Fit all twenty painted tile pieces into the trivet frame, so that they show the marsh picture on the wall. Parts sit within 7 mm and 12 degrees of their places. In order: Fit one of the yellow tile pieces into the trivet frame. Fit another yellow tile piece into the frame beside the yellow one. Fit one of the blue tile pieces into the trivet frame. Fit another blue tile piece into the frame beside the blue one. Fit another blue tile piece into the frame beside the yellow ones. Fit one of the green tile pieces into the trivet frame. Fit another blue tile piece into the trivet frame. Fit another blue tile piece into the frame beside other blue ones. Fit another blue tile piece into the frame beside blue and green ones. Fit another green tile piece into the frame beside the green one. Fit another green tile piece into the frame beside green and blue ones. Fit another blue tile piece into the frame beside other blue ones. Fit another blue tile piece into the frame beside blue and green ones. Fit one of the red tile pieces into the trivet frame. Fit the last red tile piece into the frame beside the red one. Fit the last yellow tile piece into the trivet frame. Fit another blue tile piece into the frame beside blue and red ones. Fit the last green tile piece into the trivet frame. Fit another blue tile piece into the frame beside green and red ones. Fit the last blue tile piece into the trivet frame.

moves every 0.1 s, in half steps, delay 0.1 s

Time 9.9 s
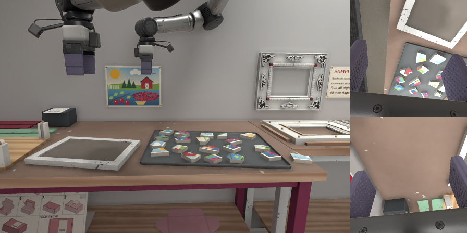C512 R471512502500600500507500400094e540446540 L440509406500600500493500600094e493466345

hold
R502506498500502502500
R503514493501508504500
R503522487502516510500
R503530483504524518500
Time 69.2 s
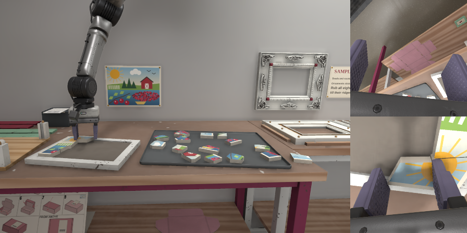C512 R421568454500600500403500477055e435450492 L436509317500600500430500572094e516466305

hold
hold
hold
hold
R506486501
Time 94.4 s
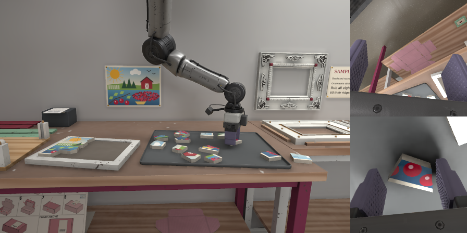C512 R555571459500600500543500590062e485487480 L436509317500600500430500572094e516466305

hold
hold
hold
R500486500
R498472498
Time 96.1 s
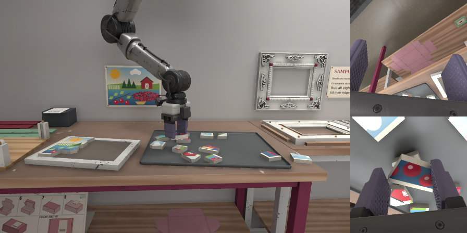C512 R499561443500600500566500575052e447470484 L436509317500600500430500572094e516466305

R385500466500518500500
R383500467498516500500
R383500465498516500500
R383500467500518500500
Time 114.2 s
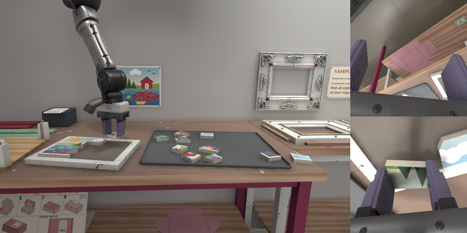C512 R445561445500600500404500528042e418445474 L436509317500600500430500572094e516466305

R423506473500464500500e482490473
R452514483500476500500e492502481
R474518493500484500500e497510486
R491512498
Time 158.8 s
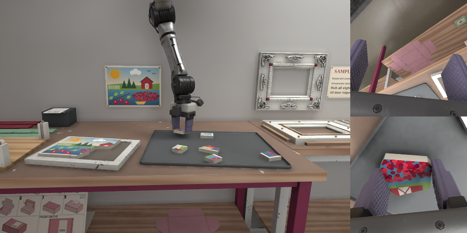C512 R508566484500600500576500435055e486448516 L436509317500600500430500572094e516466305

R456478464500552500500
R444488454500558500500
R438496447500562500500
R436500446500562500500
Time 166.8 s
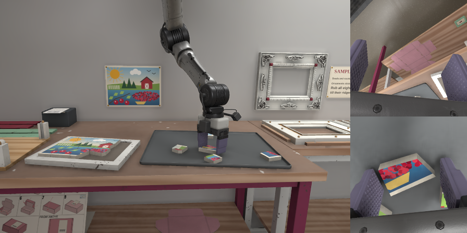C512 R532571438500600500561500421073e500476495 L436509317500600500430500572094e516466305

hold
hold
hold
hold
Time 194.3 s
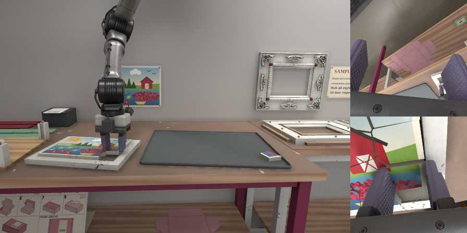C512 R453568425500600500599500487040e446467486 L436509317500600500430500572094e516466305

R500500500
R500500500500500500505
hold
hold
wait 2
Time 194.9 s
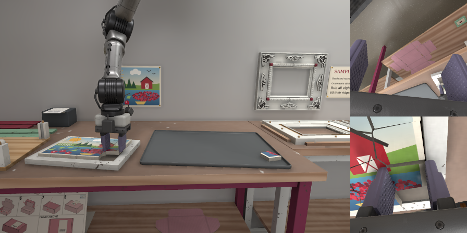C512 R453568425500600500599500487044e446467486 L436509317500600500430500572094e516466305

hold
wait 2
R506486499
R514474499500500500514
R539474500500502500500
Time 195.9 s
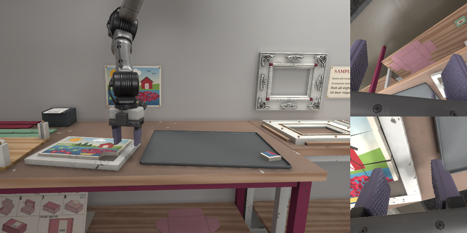C512 R467562425500600500598500481058e452468490 L436509317500600500430500572094e516466305

R620500500500532500500
R622500500500532500500
R622500500500532500500
R622500500500532500500
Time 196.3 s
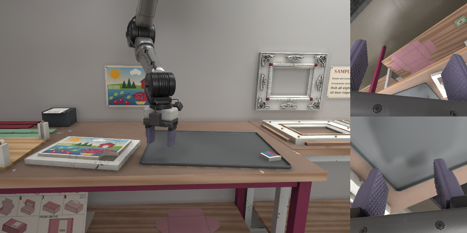C512 R493562426500600500591500459059e470475492 L436509317500600500430500572094e516466305

R620500500500532500500
R620500500500534500500
R622500500500534500500e605504493
R622500500500532500500
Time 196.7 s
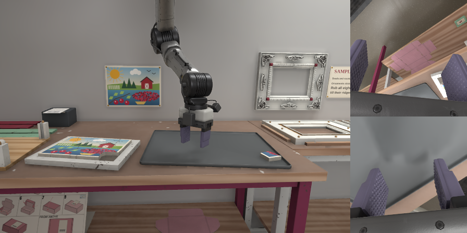C512 R520562426500600500578500437059e494478493 L436509317500600500430500572094e516466305

R620500498500532500500
R622500500500532498500
R622500500500532498500
R616500501500532500500e593480475
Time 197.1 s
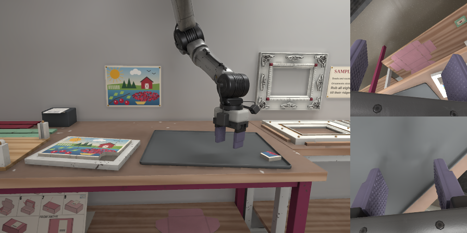C512 R547563426500600500560500420059e517476490 L436509317500600500430500572094e516466305

R610500500500532500500e584480471
R594506499500530500500e569484470
R575512499500526500500
R545520499500518500500
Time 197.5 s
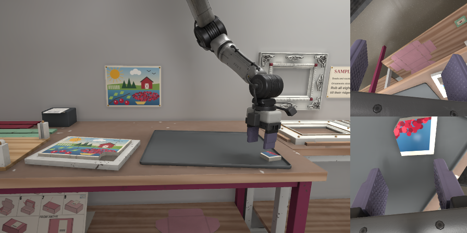C512 R571563426500600500539500408059e535472484 L436509317500600500430500572094e516466305

R521522502500510498500
R504516501
R500506500500502500500
hold
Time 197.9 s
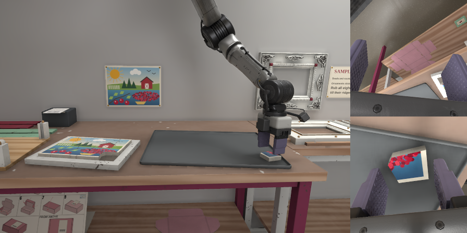C512 R577567426500600500531500405059e540472480 L436509317500600500430500572094e516466305

hold
R498508500
R498516500
R498518500
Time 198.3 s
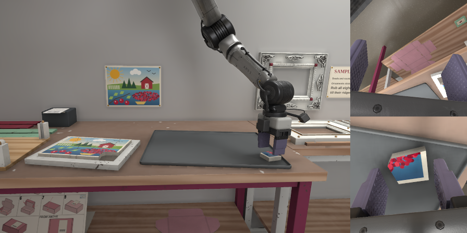C512 R577568426500600500530500405059e540472480 L436509317500600500430500572094e516466305

R500516500
R500510500
hold
hold
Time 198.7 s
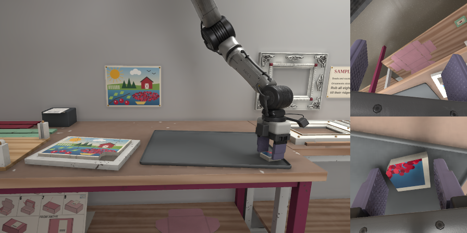C512 R577571426500600500530500405059e540474478 L436509317500600500430500572094e516466305

R500500500500498500487
hold
hold
hold
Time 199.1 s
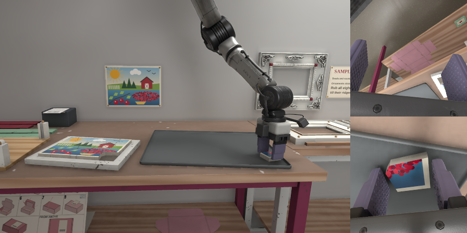C512 R577571426500600500531500405051e540474478 L436509317500600500430500572094e516466305

hold
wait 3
R500486500
R496470501
R480458500500498500500
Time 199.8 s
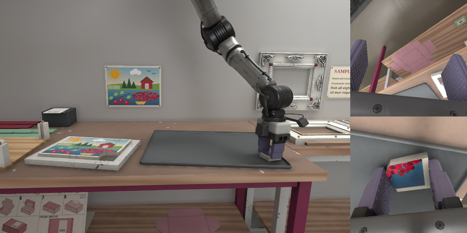C512 R577570426500600500531500405048e540473478 L436509317500600500430500572094e516466305

R454456497500492500500
R419468492500484500500e448506537
R392486491500478500500e425520532
R377496488500474500500e411526524
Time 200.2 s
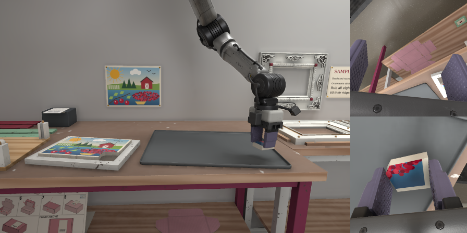C512 R567562425500600500537500407048e534471486 L436509317500600500430500572094e516466305

R375500489500470500500e406528517
R373502489500466500500e401526514
R371502490500466502500e396522509
R373500489500468502500e393518504
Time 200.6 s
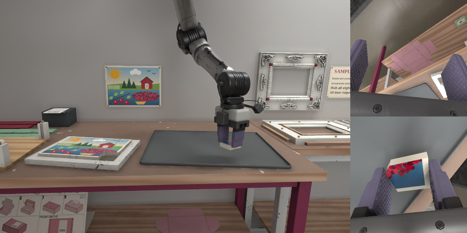C512 R540561423500600500557500418048e514477490 L436509317500600500430500572094e516466305

R373500489500468500500
R373500489500468500500
R374500491500468500500
R375500489500468500500
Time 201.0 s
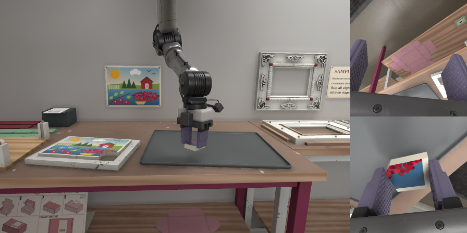C512 R512561420500600500575500434048e490480491 L436509317500600500430500572094e516466305

R373502489500468500500
R373502489500468500500
R374500491500468500500
R378500490500466500500
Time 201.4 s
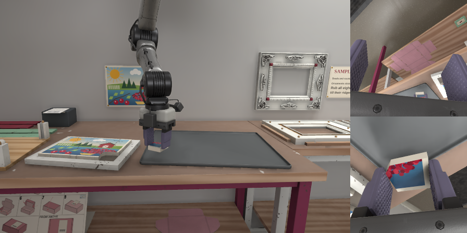C512 R484561418500600500589500455048e468477488 L436509317500600500430500572094e516466305

R384500491500468500500
R400502492500472500500e430476479
R421506494500476500500
R448512494500482500500
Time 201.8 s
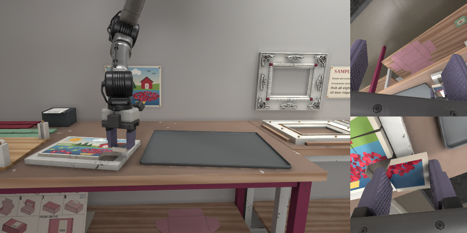C512 R459562416500600500597500477048e450472484 L436509317500600500430500572094e516466305

R473518497500488500500
R492512500
R498504500
hold
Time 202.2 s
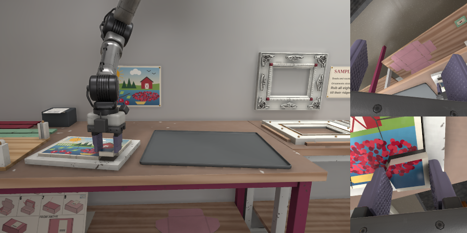C512 R452565415500600500599500487048e446471481 L436509317500600500430500572094e516466305

hold
R500504498
R500508498
R500510498
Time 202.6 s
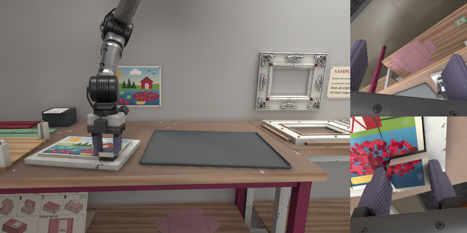C512 R451565415500600500599500487048e446471481 L436509317500600500430500572094e516466305

R500510500
R498508502
R496508503
hold
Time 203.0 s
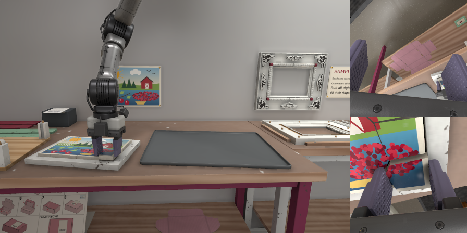C512 R451567415500600500599500487048e447472480 L436509317500600500430500572094e516466305

hold
hold
R500500500500500500505
hold
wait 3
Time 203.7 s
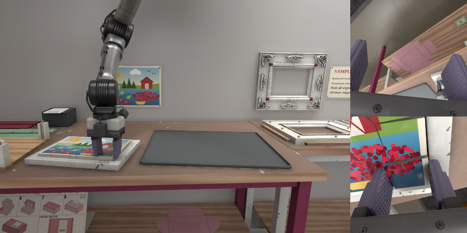C512 R451568415500600500599500487052e447472480 L436509317500600500430500572094e516466305

hold
hold
hold
R500482502
R499460504500500500540
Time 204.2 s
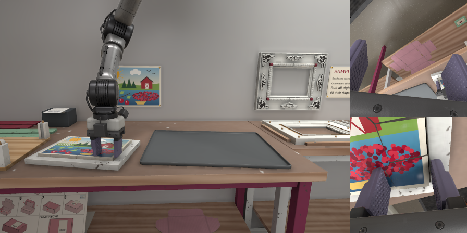C512 R451567415500600500599500487053e447472480 L436509317500600500430500572094e516466305

R492440520500498500540
R483430536502496500540
R474424562504492501540
R468422584506488501533
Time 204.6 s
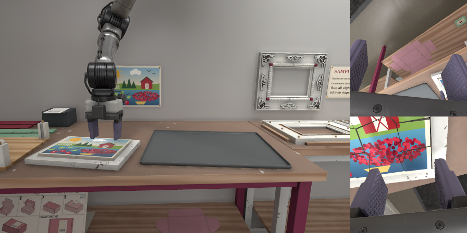C512 R448554421500600501599500489066e442464486 L436509317500600500430500572094e516466305

R462422595508486500500
R461424598510484500500
R461424598510484500500
R461424598510484500500
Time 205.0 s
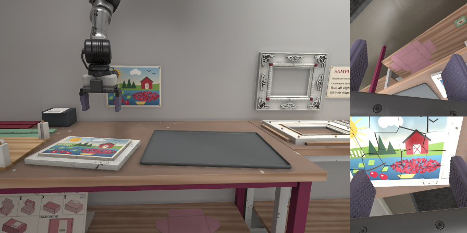C512 R440537441499600507600501500094e433439496 L436509317500600500430500572094e516466305

R461424598510482500500
R462426594511484502500
R466434583509486502500
R472444571506486501500
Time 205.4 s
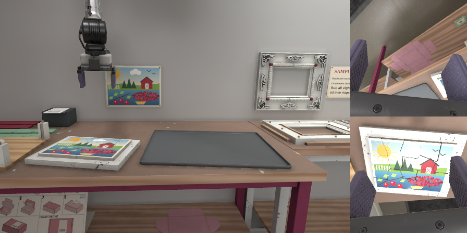C512 R432520462496599514599502512094e425408497 L436509317500600500430500572094e516466305

R478458553506490501500
R485472536
R493486518502498500500
hold
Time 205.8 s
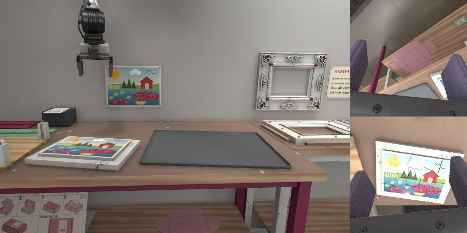C512 R427512472495598517598502518094e423391493 L436509317500600500430500572094e516466305

hold
hold
hold
hold
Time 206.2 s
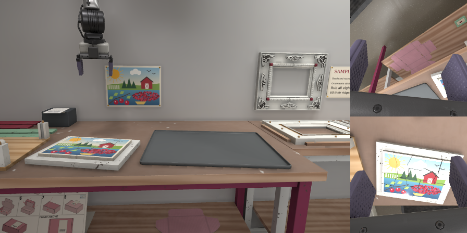C512 R427512472495598518598502519094e423390492 L436509317500600500430500572094e516466305

hold
hold
hold
hold
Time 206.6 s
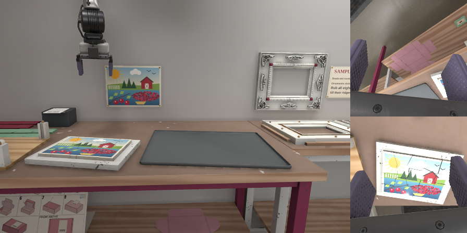C512 R427512472495598518598502519094e423390492 L436509317500600500430500572094e516466305

done
